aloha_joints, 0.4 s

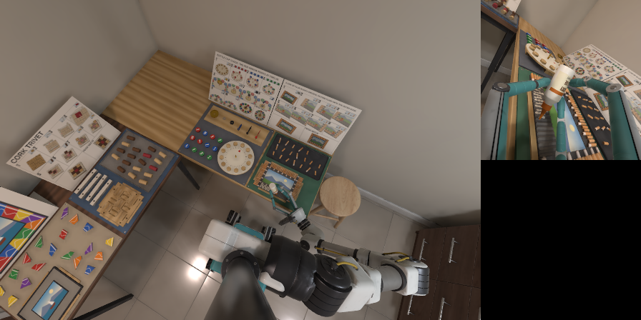R joints 40 59 -119 117 75 45 39, 345 -44 72, 54 83 -10, 84 -52 17, 37, tips 0 -28 199, 20 12 199, -20 12 199. Torso joints 486. Camera 25 12 1179, 33 15 -93, 39 -92 0
[0.706, 1.023, -2.074, 2.041, 1.300, 0.794, 0.674, 0.21, 0.000, -0.028, 0.199, 0.020, 0.012, 0.199, -0.020, 0.012, 0.199, 0.486]

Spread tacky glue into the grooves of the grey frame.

[0.749, 1.017, -2.076, 2.015, 1.297, 0.783, 0.726, 0.12, 0.000, -0.021, 0.198, 0.019, 0.008, 0.199, -0.019, 0.008, 0.198, 0.486]
